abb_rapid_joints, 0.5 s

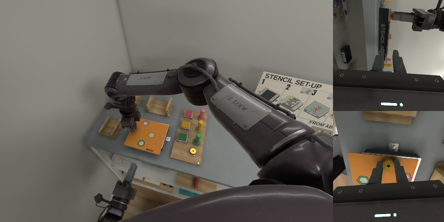R joints 83 -4 -114 51 -67 9 -99, 552 9 915, 0 0 -100, 92 -39 0, 25. L joints -23 30 -43 94 20 31 104, 367 46 893, 83 -56 1, -1 1 100, 18. Torso joints 850. Base. Head -18 52. Camera 126 -22 1553, 58 -19 -79, -31 -95 0
T_ROB_R: MoveAbsJ [83.0,-3.7,-114.2,50.5,-66.8,9.0,-99.3], vmax, fine, tool0;
T_ROB_R: g_MoveTo 25.5;
T_ROB_L: MoveAbsJ [-23.0,29.5,-43.5,94.2,19.8,30.7,103.5], vmax, fine, tool0;
T_ROB_L: g_MoveTo 18.4;
Set_torso [849.6];
Set_base [0.0,0.0,0.0];
Set_head [-18.0,52.1];

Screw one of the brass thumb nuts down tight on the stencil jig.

T_ROB_R: MoveAbsJ [81.2,-3.1,-109.9,49.3,-69.3,5.4,-84.2], vmax, fine, tool0;
T_ROB_R: g_MoveTo 17.5;
